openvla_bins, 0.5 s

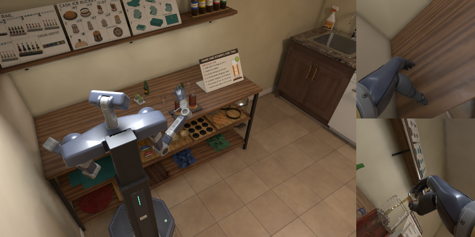R 10 -214 1897, 7 -44 90, -45 -82 -37, 26, tips 16 25 124, 24 67 125, 6 66 125, -10 43 56, -22 42 51. L -770 230 1672, 6 73 68, 45 59 -67, 96, tips 15 12 123, 21 -106 124, 4 -106 125, -13 -107 122, -28 -104 102. Base. Camera 1328, -3 -74 -67

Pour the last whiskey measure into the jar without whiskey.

126 129 124 170 143 109 30 128 128 128 128 128 128 128 128 128 128 128 128 128 128 128 128 128 128 128 128 128 255 128 128 128 128 128 128 128 128 128 128 128 128 128 128 128 128 128 128
